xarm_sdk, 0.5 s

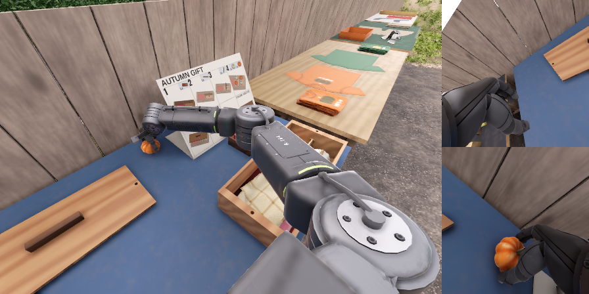R 690 -181 26, 3 0 -100, 100 6 3, 61, tips 13 3 105, 20 78 106, 5 77 105, -9 35 48, -18 35 43. L 282 458 191, 0 0 -100, -92 -40 0, 44, tips 13 -11 105, 17 -67 105, 3 -68 105, -11 -68 102, -24 -70 92. Base. Head -40 43. Camera 116 -53 505, 56 -47 -68, -64 -76 0
right.set_servo_cartesian([689.5, -180.8, 26.1, 178.3, 0.1, 93.4])
right.set_gripper_position(648)
right.move_thumb(13.2, 3.4, 105.1)
right.move_index(19.8, 77.6, 105.8)
right.move_middle(5.1, 77.3, 105.3)
right.move_ring(-8.5, 34.7, 47.5)
right.move_little(-18.0, 34.7, 43.2)
left.set_servo_cartesian([282.4, 458.4, 191.4, 180.0, 0.1, -66.7])
left.set_gripper_position(467)
left.move_thumb(12.7, -10.8, 104.5)
left.move_index(17.5, -67.4, 105.4)
left.move_middle(3.0, -68.1, 105.2)
left.move_ring(-10.7, -68.0, 102.0)
left.move_little(-23.6, -69.9, 92.1)
base.move(0.0, 0.0, 0.0)
head.move(-40.2, 42.9)

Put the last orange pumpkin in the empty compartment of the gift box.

right.set_servo_cartesian([688.8, -179.9, 41.7, 178.3, 0.0, 93.4])
right.set_gripper_position(493)
right.move_thumb(13.3, 17.1, 104.7)
right.move_index(19.1, 71.0, 106.2)
right.move_middle(5.2, 72.4, 105.1)
right.move_ring(-8.4, 35.6, 46.6)
right.move_little(-17.7, 34.8, 43.1)
left.set_servo_cartesian([282.5, 458.4, 191.4, 180.0, 0.1, -66.7])
left.set_gripper_position(470)
left.move_thumb(12.8, -10.6, 104.5)
left.move_index(17.4, -67.2, 105.4)
left.move_middle(3.0, -67.8, 105.2)
left.move_ring(-10.7, -68.1, 102.0)
left.move_little(-23.5, -69.9, 92.1)
base.move(-0.1, -0.1, 0.0)
